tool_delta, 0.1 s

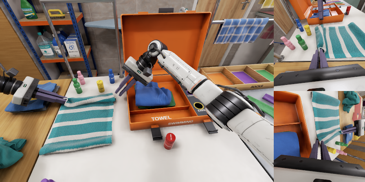R -83 403 440, -62 78 -6, -77 -60 21, 11. L -353 437 418, 77 61 19, 24 1 -97, 6. Base. Head -5 42. Camera 1267, 0 67 74, 100 0 0

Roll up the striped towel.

R499501500500500520503 L500500500500500500501 B500500500
